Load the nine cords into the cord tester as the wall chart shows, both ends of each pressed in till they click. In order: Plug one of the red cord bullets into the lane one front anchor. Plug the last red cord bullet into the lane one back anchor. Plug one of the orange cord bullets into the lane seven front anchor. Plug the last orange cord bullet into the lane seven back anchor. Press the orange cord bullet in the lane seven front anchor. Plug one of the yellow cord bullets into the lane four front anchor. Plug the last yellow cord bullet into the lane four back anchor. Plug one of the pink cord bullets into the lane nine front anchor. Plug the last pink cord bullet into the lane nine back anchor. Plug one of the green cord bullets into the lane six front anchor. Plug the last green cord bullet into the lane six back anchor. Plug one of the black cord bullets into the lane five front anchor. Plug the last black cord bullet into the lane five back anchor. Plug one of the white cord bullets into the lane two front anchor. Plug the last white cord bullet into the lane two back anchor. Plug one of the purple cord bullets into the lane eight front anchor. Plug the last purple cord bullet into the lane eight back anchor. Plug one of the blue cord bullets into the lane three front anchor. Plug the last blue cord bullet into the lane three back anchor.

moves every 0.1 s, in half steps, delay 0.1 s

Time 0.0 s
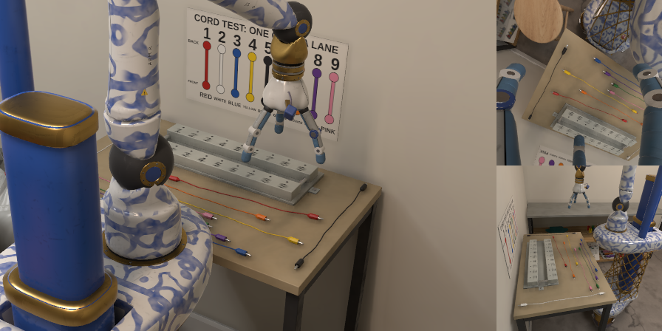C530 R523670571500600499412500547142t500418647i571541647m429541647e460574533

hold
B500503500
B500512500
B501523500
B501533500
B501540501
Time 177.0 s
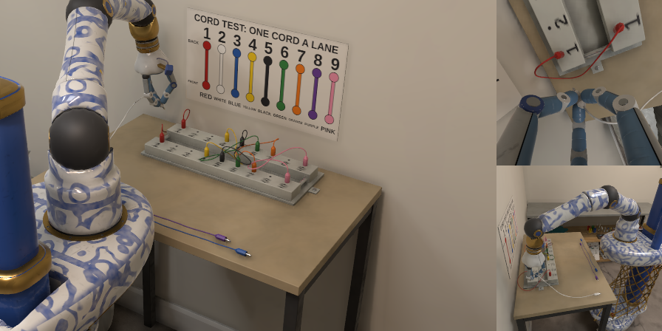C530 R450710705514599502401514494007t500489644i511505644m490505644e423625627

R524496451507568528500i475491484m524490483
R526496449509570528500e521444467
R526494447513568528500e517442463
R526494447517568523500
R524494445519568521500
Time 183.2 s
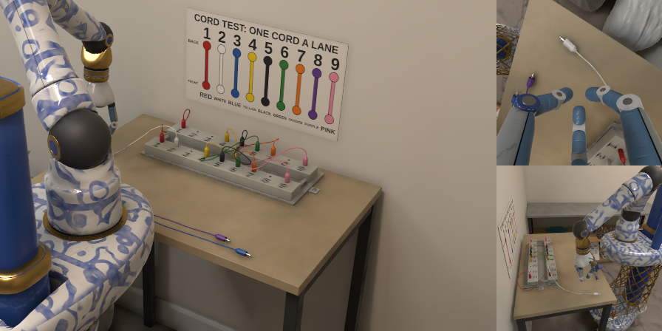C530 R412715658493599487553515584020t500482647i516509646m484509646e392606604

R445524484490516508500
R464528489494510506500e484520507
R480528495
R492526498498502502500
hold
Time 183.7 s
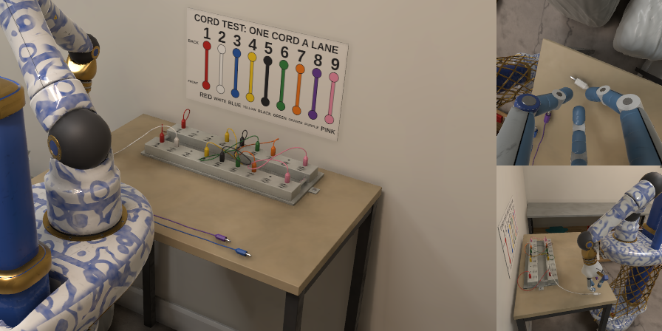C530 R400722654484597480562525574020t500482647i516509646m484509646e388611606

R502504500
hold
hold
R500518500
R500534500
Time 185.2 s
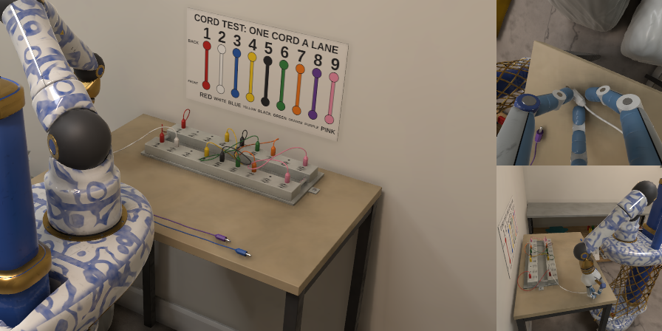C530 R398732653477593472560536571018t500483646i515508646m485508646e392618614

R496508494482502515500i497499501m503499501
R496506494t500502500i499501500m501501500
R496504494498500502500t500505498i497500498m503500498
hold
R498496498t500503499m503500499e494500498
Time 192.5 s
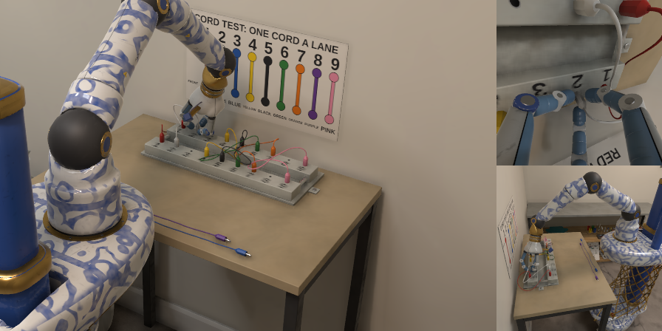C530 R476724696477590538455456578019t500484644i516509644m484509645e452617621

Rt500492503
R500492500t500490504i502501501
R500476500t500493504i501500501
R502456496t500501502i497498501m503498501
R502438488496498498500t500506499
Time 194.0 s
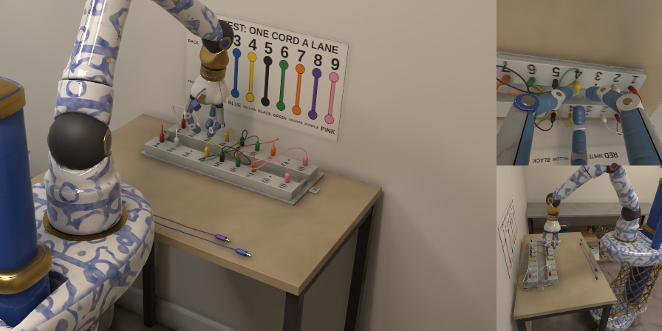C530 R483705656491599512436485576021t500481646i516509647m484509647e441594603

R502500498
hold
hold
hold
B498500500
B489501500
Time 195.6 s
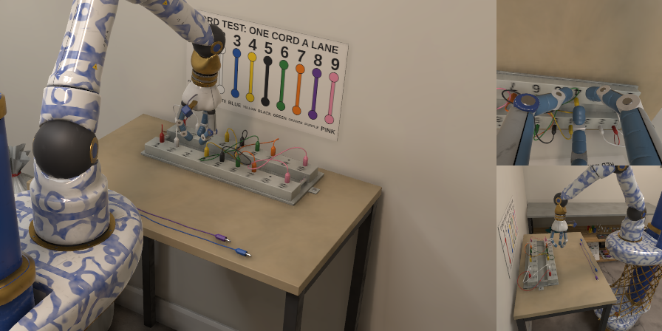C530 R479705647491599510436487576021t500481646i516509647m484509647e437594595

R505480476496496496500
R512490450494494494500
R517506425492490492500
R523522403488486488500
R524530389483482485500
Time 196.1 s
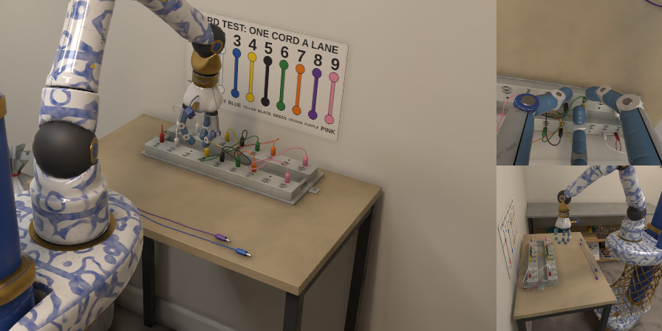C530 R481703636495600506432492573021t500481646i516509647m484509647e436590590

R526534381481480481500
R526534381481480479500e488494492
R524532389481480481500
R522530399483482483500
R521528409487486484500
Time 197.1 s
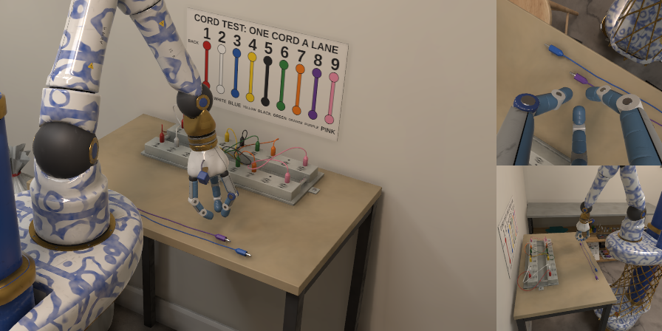C530 R492720587521597486417525550021t500481646i516509647m484509647e439588587

R500516498
hold
hold
R500516500500496498500
R500534498500494498500
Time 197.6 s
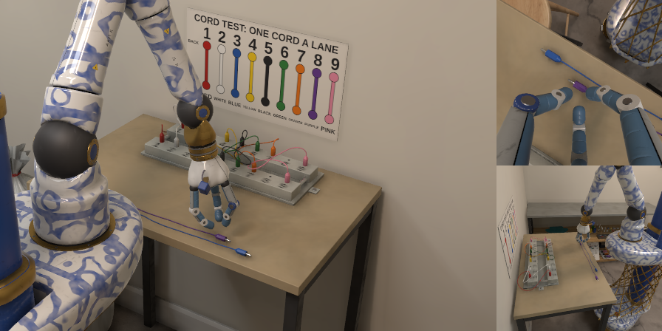C530 R493724585521597486417525550021t500481646i516509647m484509647e442590589

R502534498
R500524498
R500516500500500500500
R500512500
R504506498
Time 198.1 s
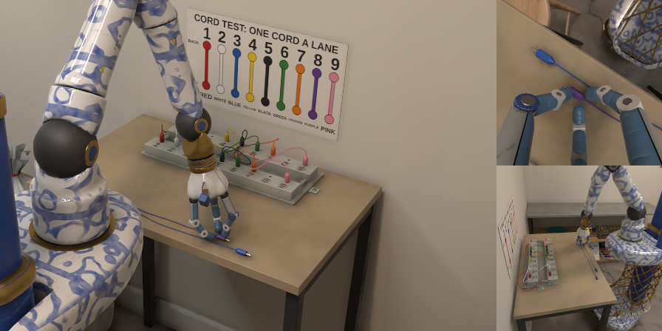C530 R493731585522596486416526548021t500481646i516509647m484509647e448595593

R506502496498500498500
R504506496492500488500
R502510498485500477500t500501501i497499500m503499500
R502510498483500469500t500499501i496498500m504498500
R506510498483500469500i496499501m504499501
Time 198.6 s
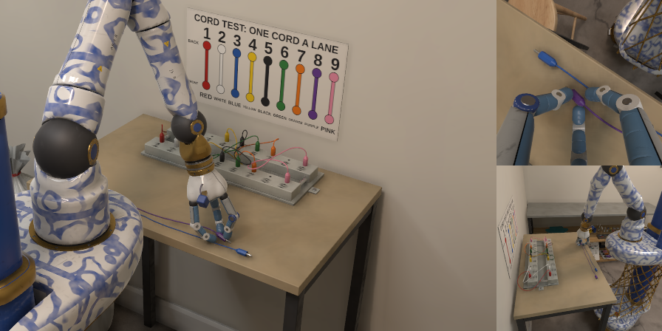C530 R494732584531593481419536546018t500482646i515508646m485507646e441599600

R508508498487498478500t500502499i500501500m501501500
R508506498t500506498i496499498m504500498
Rm504500498
hold
R502496498
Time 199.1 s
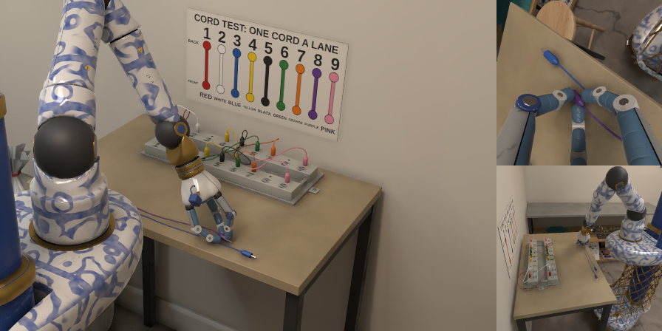C530 R495732584544586474425551542012t500483646i512505645m489505645e426609611

R504486498
R502476498
R500468500
R500462500
R500460500
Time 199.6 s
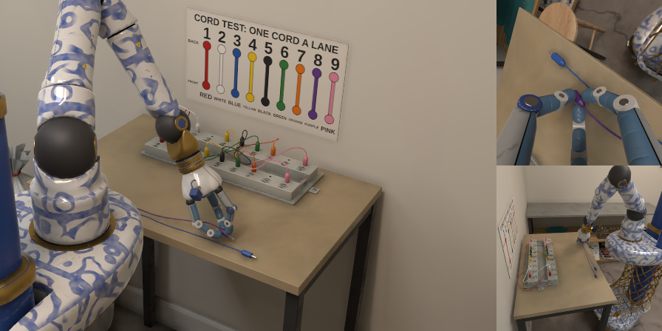C530 R496728583545586474425552542011t500486646i512506645m488506645e423606608

R500474500
hold
hold
hold
R504486510502502502500t500504498i494498497m506497497
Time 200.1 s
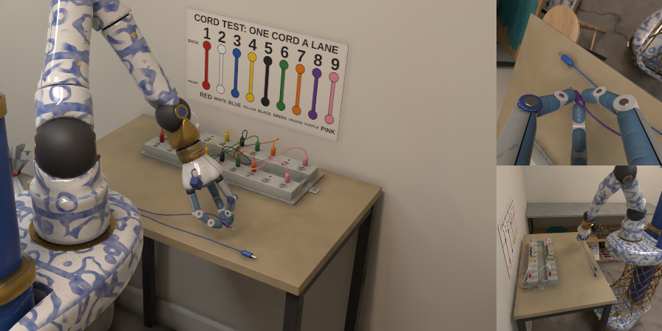C530 R496722584545586474425552542011t500486646i512506645m488506645e420602605

R513474522502506504500t500510495i486493492m514493492e496488488
R524472543506514512500t500516491i478489486m521488486e518486487
R534476565513522522500t500516491i478489485m522488485e550486488
R545478576521532529500i478489485m522488484e580488487
R549478582527538533500i477489484m523488483e598494485
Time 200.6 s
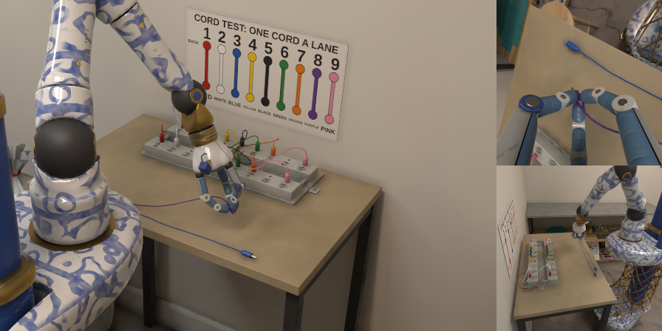C530 R500717593534590475426543552007t500488644i511504644m489505645e425599602

R549478584533542537500e603502482
R549480582537542537500
R547482580541542533500
R545484578543544529500
R543484577543542525500
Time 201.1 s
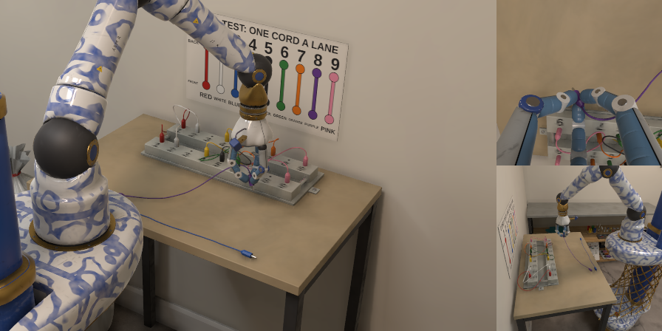C530 R510713613501600493442506581007t500489644i511504644m489505644e450601599

R543486575543540521500e559516482
R540492571539534515500e548518488
R534502563532528511500e540520493
R524520543526522507500i477491485m523489484
R515538523518516503500
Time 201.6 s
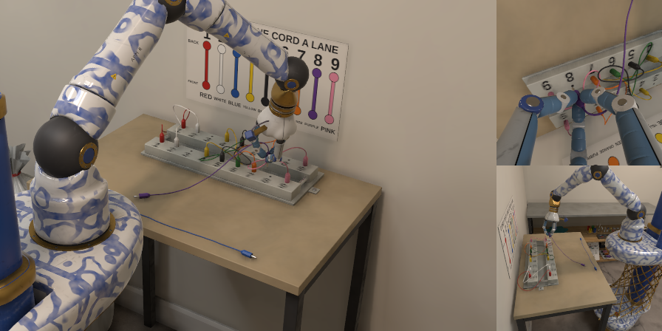C530 R521710636486594532477465591007t500489644i511504644m489505644e464606596

R506538510512510502500
R502530504
R500516500
Rt500516491i477489484m523488484
hold
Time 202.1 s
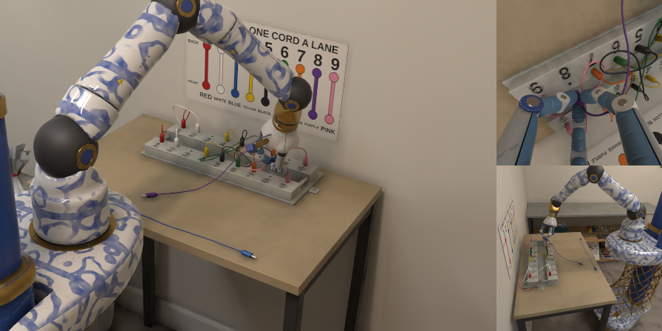C530 R523717640487590542485456589007t500489644i510504644m489505644e470610596

hold
hold
hold
hold
hold
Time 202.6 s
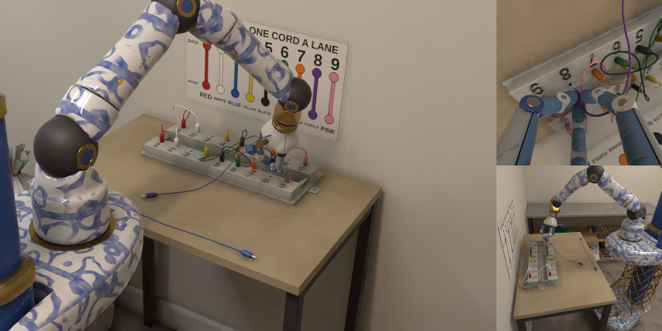C530 R523717640488590542485456589007t500489644i510504644m489505645e470610595

hold
hold
hold
hold
R498506500498502496500
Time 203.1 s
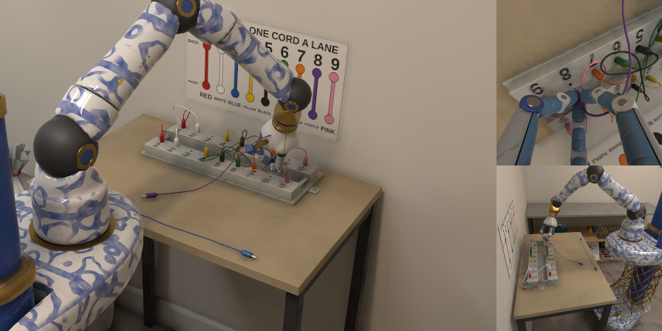C530 R523717640488590542485456589007t500489644i510504644m489505645e470610596

R498510500496502492500
R498510502
R500508502500500496500
R500510500500500498500
R500512498
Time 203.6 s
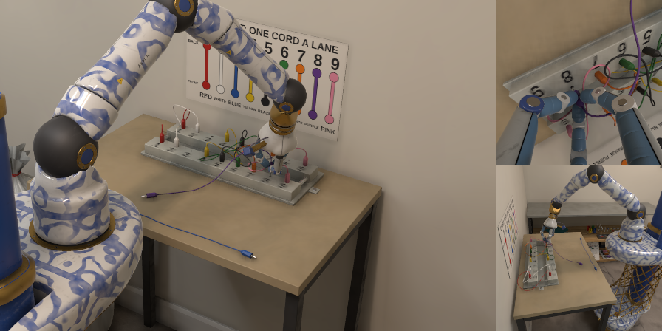C530 R523720640491591541484459590007t500489644i510504644m489505645e468610596

R500508500
hold
hold
R500510500
R500518500
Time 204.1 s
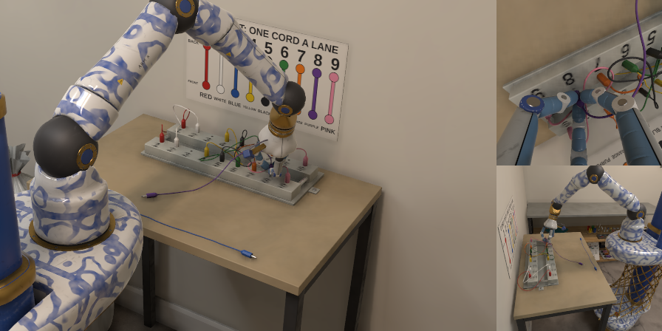C530 R523721640492591540484459590006t500489644i510504644m490505645e469611597

R500522500
R500522500
R500520502
R500514502
hold
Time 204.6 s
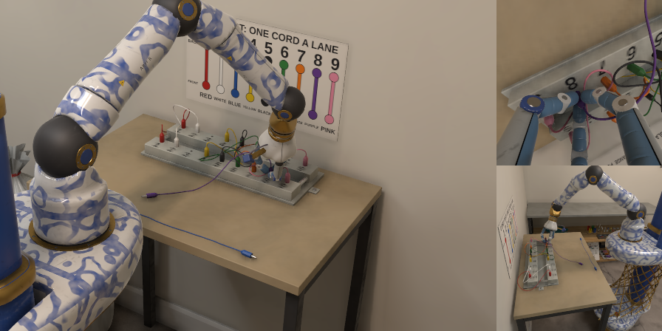C530 R523723640492591541484458589006t500490644i511505644m490506645e470612597

hold
R500506500t500512493i479489486m520488486
R500500500t500504498i489495494m510494494
R500500500500500500500t500491502i505504501m495503501
Rt500487503i510507502m490506502
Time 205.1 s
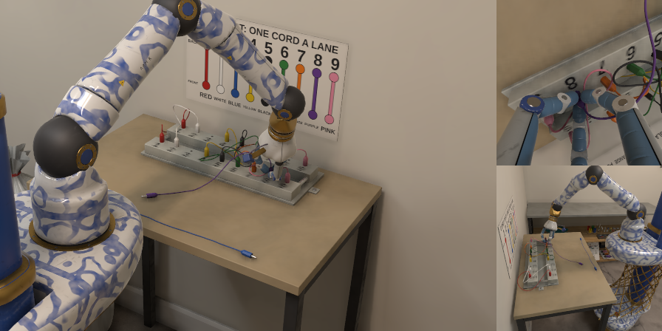C530 R523723640492591541484459590007t500490644i511505644m489506645e470612597

Rt500486503i511508502m489506502
Rt500491502
Rt500491502i503502500m497502500
R500500498t500491502
R500486498t500491503i499499500m501500500
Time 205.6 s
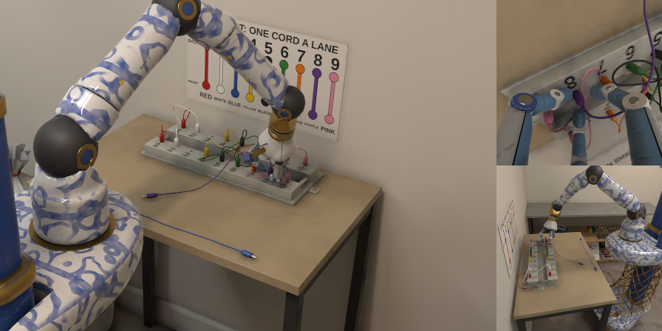C530 R523723640492591541484458589030t500481645i522513646m479512647e470612597

R500470498t500497502i498499500m502499500
R492450498498506500500t500504500i497498500m504498500e468472499
R478440497494514498500t500506499i496498500m504498500e448458500
R450448494486526498500t500506499i496498500m504498500
R424468489480540501500t500501500i499500500m501499500
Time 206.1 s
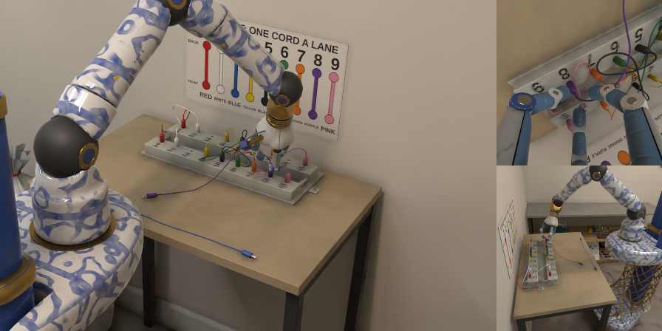C530 R521714639495592539488460591027t500478647i519511646m482511646e463605596

R407488485476550501500t500501500i499500500m501499500
R405502485472554503500i499499500
R409510485470558507500m501499500e395504534
R413512487470560511500e401520537
R413512487472560513500m501499500e413526535
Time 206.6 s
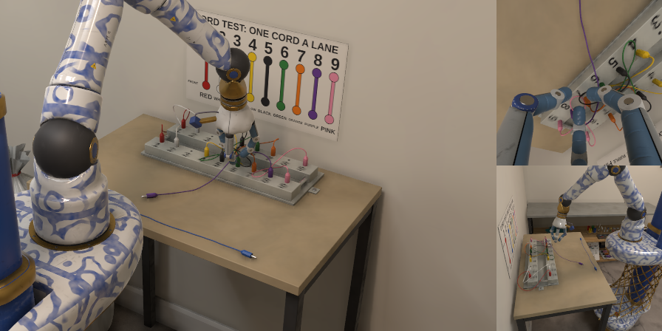C530 R499710635506598518531481593022t500480646i516510646m484509646e437597599

R415512485475558515500t500501500e427528531
R415512485477558519500e443528526
R417512485479558521500i499500500m501500500
R419512485481554521500i500500501m499501500
R419512483485548521500m499501500
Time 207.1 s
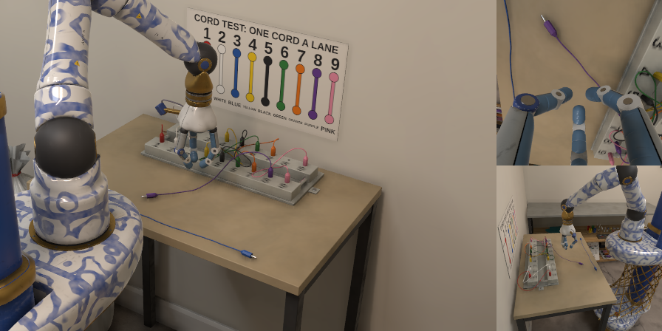C530 R476713630495600496577506564020t500481646i516509646m485508646e419603606

R423516485489542520500
R433520486493534516500
R450528490494524512500i500500499e490512508
R468532493498516508500e496518514
R484532497
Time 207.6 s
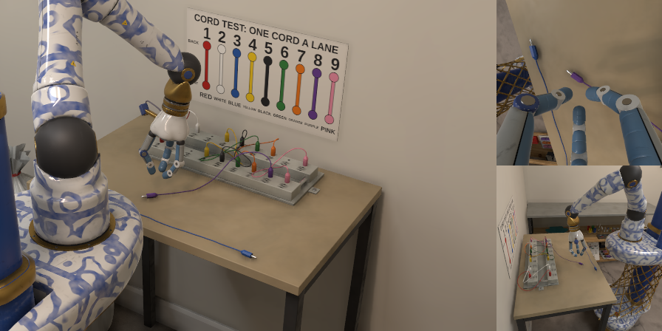C530 R457718626478597491592524532021t500481646i516509647m484509646e413605606

R496526498500502502500
R500514500
hold
R500500498
hold
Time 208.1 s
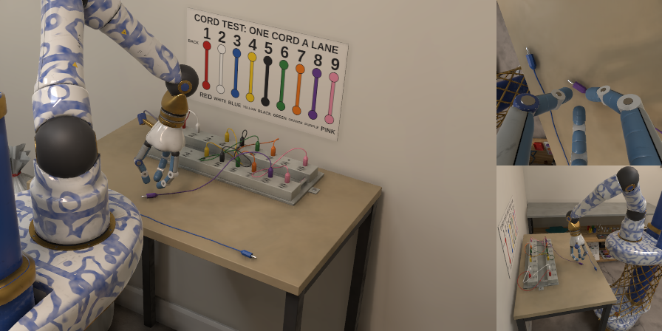C530 R455724626476597492592526529021t500481646i516509646m484509646e414608609

hold
hold
R500516500500498500500
R500532500500496502500
R500532500
R500524500
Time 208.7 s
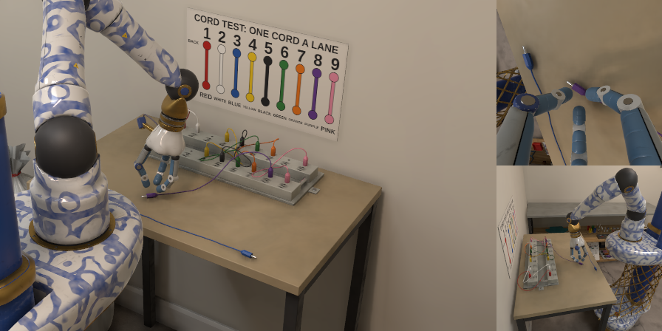C530 R455727626475597491592526530021t500481646i516509646m484509646e415610611

R500518500
R498512502
R496506500
R494504498498500502500
R494506498494500514500t500500501
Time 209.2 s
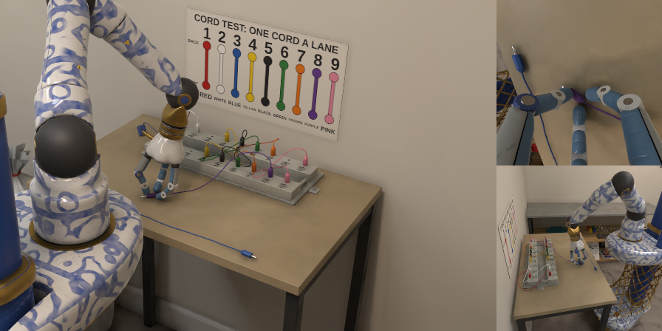C530 R455731626475596491592526530021t500482646i516509646m484509646e416613613

R496508498491500526500t500501501i498499500m502499500
R498508498489500534500t500499500i497498500m504498500
R496510496489500534500t500498500e555544524
R494508496493500522500t500498500i498499501m503499501
R492504496t500501500i501502501m499502501
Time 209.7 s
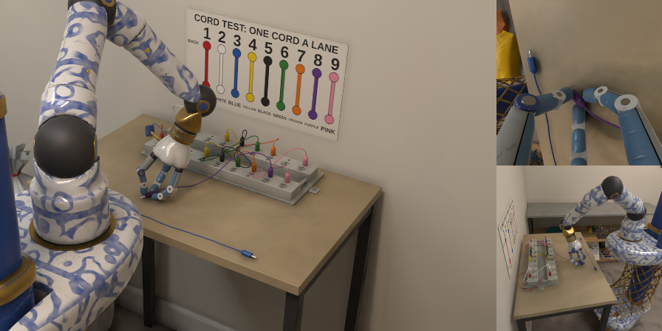C530 R453732625455588484583548528015t500481646i513506645m488506645e427620617

Rt500505499i497500499m503500499
Rt500505498
R498496498t500504499i496500499
R498486498
R498476500i496499498m504499498
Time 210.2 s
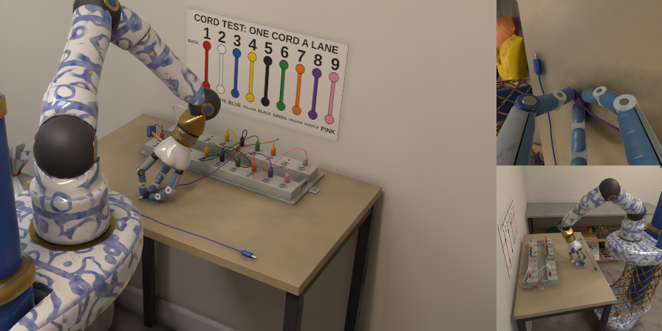C530 R452732625451586483581552527012t500484646i512506645m489506645e428620617

R500468500m504498498
R500460500
R500458500
R500474500m504499498
hold
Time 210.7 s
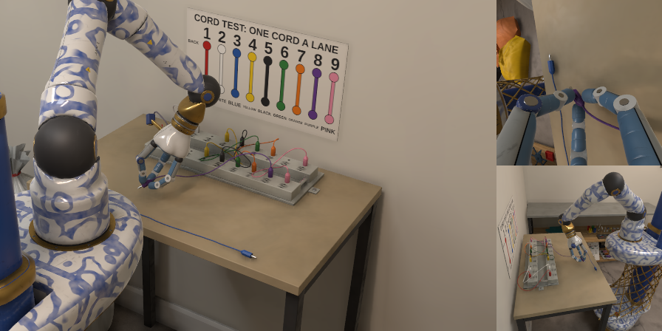C530 R452723625451586483581551527011t500485646i512506645m489506645e426614614

hold
R508484498500498500500t500503499i493498497m507498497
R520468495502494496500t500509495i486494492m514493492
R548464494504484492500t500516491i477489485m523489484e500486490
R572470491508474486500t500516491i476488483m524488483e508492494
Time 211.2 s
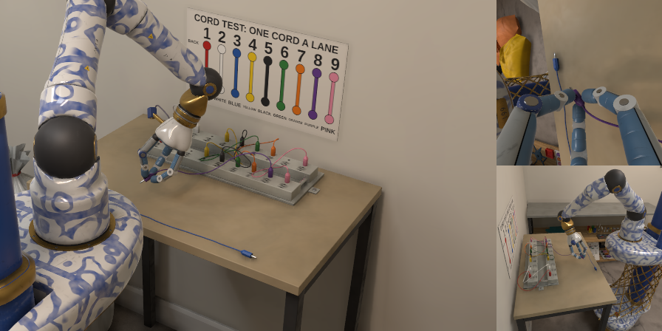C530 R454719624453586483581550529009t500486645i512505645m489505645e426611612

R594478487511462480500t500514492e514490494
R603480482515452475500i476490484e516486489
R604482484519448473500e515478483
R602484486523446473500e519472477
R600486495527442475500e527470473
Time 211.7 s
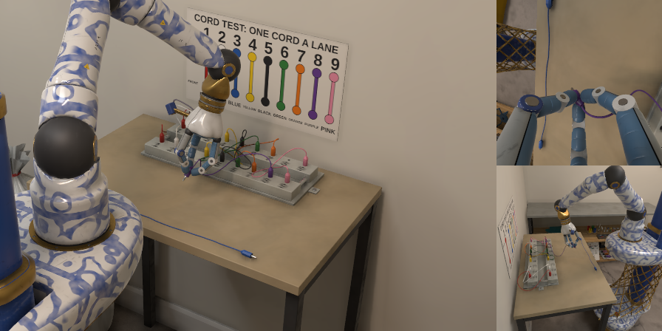C530 R479713621476595481572531562007t500488644i511504644m490505644e430608609

R598486507529440479500e537472471
R595486523531442481500e547476468
R589488537535442485500i475491483m524490483e559482468
R584492553536442489500
R580494563536444493500
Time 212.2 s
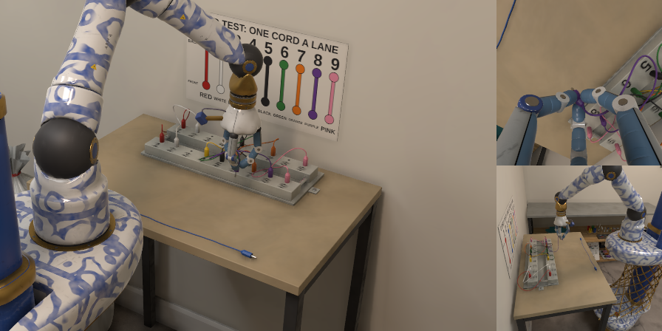C530 R505709625497600502531498595007t500488644i511504644m490505644e442602602

R575494575538444497500
R573494582538446499500t500516491i477489484m522488484
R569496586532452503500
R565498586528460505500e584574503
R559504578522470505500
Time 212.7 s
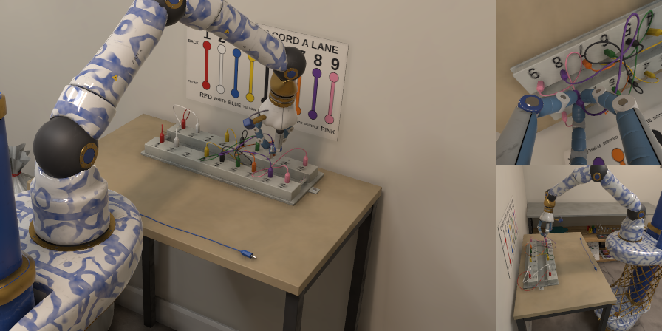C530 R525708646490595530482469593007t500488644i511504644m490505644e465610598

R548512568516482503500
R534528549510492502500
R519540529
R509540516
R502530506
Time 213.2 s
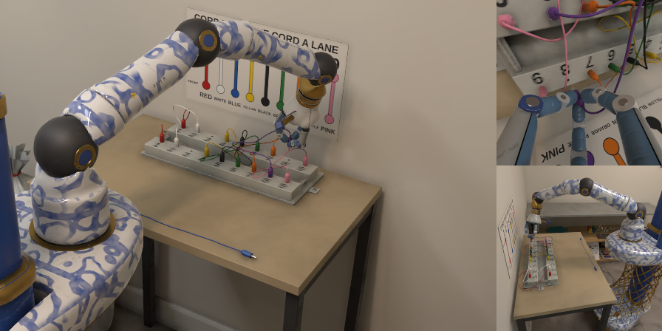C530 R536713661482591537469459586007t500488644i511504644m490505644e480630600

R500516500
R498506500
hold
hold
R500504500500500502500
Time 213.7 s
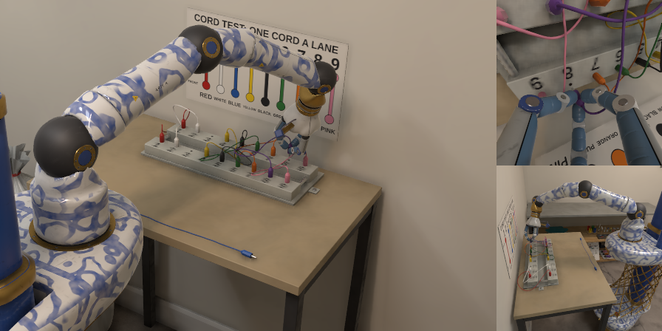C530 R536718662482591538469458585007t500488644i511504644m490505644e481632600

R500510500498498504500
R500510500
R500508500
R500510500
R502512500
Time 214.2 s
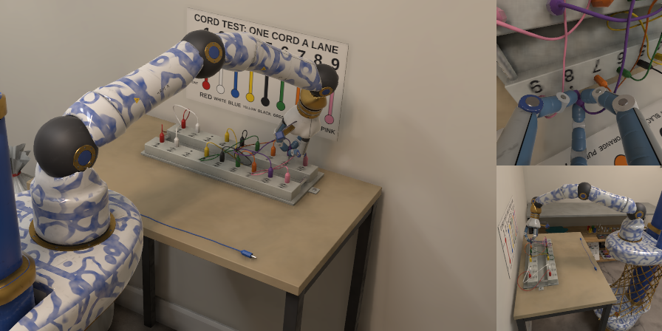C530 R536720662480591537469458585007t500488644i511504644m490505644e482635600

hold
R500504500
hold
hold
R500510500
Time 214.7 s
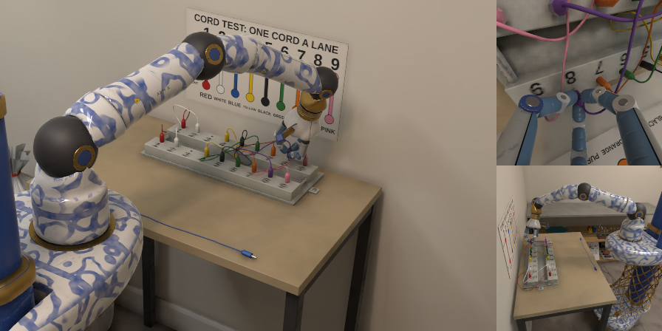C530 R536721662480591537469458585007t500489644i511504644m490505644e482636600

R500518500
R500522500
R500524500
R500522502
R500516502
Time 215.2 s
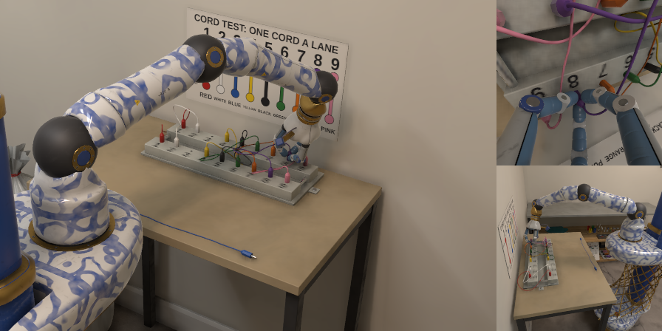C530 R536724662480590538469458585006t500490643i511505644m491506644e483637600

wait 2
R500506500t500512493i479489486m520488486
R500500500500500500500t500504498i489495494m509494494
Rt500491502i504504501m494503501
Rt500488503i509507502m489506502
Rt500487503i510508502m488507502
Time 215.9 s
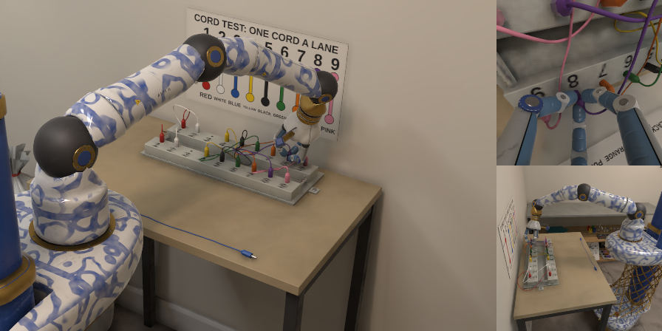C530 R536723662480590538469457585009t500487644i512505645m489506644e483637600

Rm492505502
Rt500491503i503502501m497502501
R500500498t500491502
R500486498t500491503i499499500m501500500
R500468498t500497502i497498500m503499500
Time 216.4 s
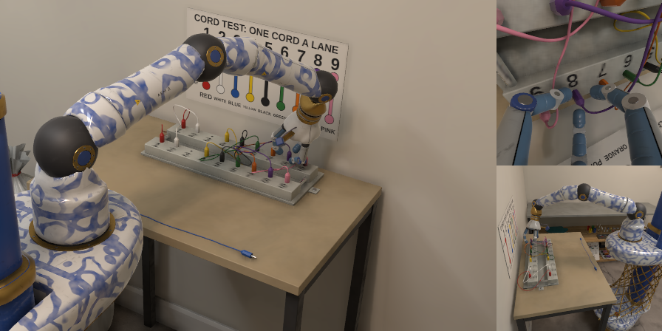C530 R536723662480590538469458585030t500480645i521512647m479512647e483636600

R498446490498498500500t500504501i495497500m505497500
R491436474494494498500t500507499e478452497
R482450443490490494500t500503499i498499499m502499499e466434497
R469472411484484493500t500502499i498499499m502499499e458424491
R462492389480478489500i498499499e454424490
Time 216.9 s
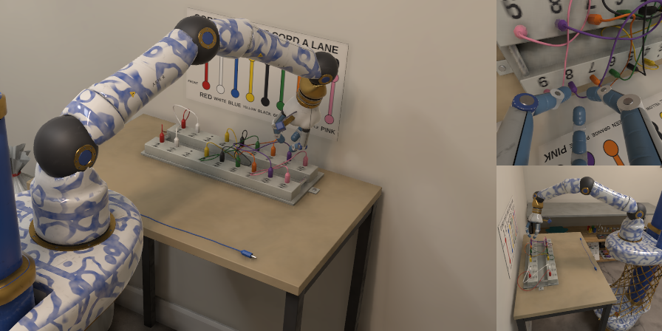C530 R534711655481592534465462585023t500480647i516510647m483510647e478625599

R460506381476474487500
R458512379471472483500t500501500m501499500
R458514379471472481500
R458512379471470479500e442450492
R458512379473470479500e442454490
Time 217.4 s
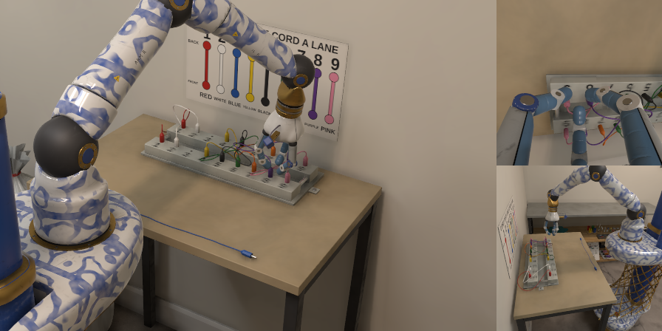C530 R524712623490599511442485580020t500481646i515509646m485509646e465606595

R458514381473470477500e443456486
R460514381475472477500e449460482
R462512389479476479500i501500501m499501501e459466479
R464512399483480483500e467470477
R469512411488484486500t500501500e479478479
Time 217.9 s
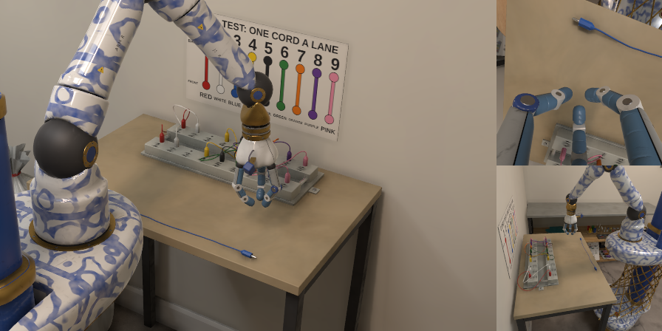C530 R514715592510599491424514563020t500481646i515509646m485509646e452594589

R473514423490488488500e489484482
R480520439492492490500e504494490
R484528457496494494500e516502495
R491530476e522510501
R496526490e520512505
